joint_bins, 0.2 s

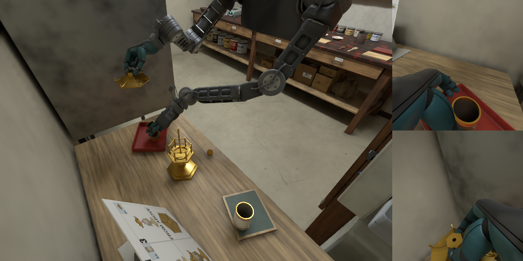R joints 39 14 -41 98 -9 -84 112, 675 -89 369, 61 39 -69, 54 -84 0, 13, tips 15 28 124, 15 66 126, 7 45 62, -10 43 56. L joints 34 2 -60 60 -16 -45 121, 634 -67 86, 36 -55 -75, -83 -56 2, 87, tips 15 5 125, 24 -97 126, 6 -98 126, -10 -41 61. Torso joints 530. Camera 847 652 690, -40 -63 -66, -84 55 -2

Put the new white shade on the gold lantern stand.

128 128 128 128 128 128 128 0 128 128 128 128 128 128 128 128 128 128 128 128 116 152 132 175 136 108 118 237 128 128 128 128 128 128 128 128 128 128 129 131 128
